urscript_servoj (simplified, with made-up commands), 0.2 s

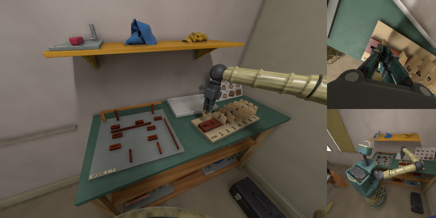R joints 118 52 69 104 -74 -87 9, 728 -277 1072, 0 0 -100, 63 -78 0, 6. Torso joints 619. Base. Head 1 36. Camera 138 1 1484, 81 2 -58, 2 -100 0
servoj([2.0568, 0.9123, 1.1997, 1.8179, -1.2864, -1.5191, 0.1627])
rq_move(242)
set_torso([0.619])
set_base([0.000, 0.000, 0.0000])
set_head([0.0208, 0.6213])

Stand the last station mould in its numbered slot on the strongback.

servoj([2.0664, 0.9694, 1.1695, 1.8241, -1.2982, -1.5216, 0.2501])
rq_move(255)
set_base([0.000, 0.000, -0.0003])
set_head([0.0196, 0.6210])
